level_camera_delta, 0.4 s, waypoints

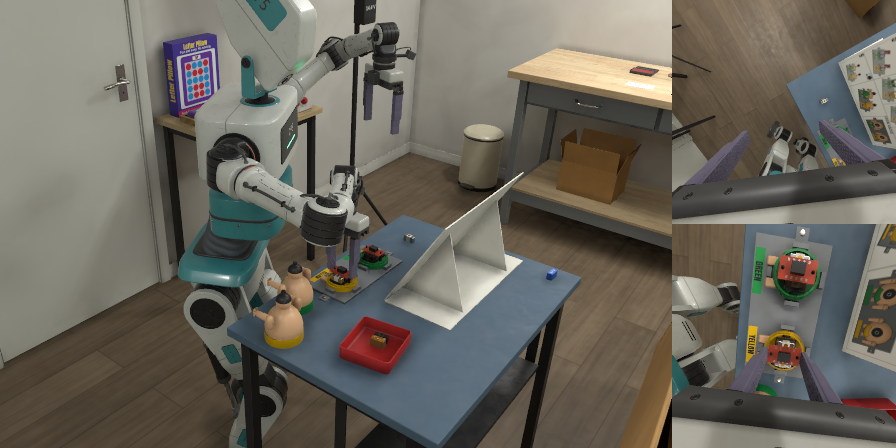R 36 923 1482, 0 100 0, 79 0 -61, 58. L 147 662 1881, 0 100 0, 52 0 -85, 128. Base. Camera 979, 1 47 88, 100 -2 0

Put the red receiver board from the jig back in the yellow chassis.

R500501500500500500510 L500500500 B500500500
